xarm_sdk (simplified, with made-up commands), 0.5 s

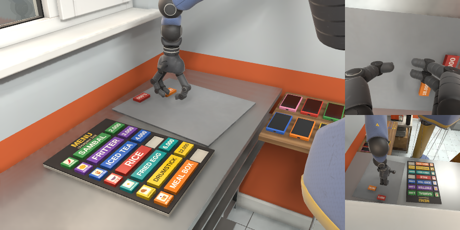R 141 -974 70, 1 1 -100, 62 -79 0, 38, tips 0 -31 159, 15 29 160, -15 29 160. Base. Camera 494 177 661, -26 -83 -49, -95 30 0
arm.set_servo_cartesian([141.2, -973.9, 70.4, 180.0, -0.9, 38.0])
arm.set_gripper_position(210)
arm.move_thumb(0.0, -30.9, 159.1)
arm.move_index(15.2, 29.2, 160.4)
arm.move_middle(-15.2, 29.3, 160.1)
base.move(0.0, 0.0, 0.0)

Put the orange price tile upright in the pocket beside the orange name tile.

arm.set_servo_cartesian([112.1, -1100.5, 59.6, 179.4, -0.3, 36.0])
arm.set_gripper_position(211)
arm.move_thumb(0.0, -30.6, 159.0)
arm.move_index(15.2, 28.8, 160.3)
arm.move_middle(-15.2, 28.9, 160.0)
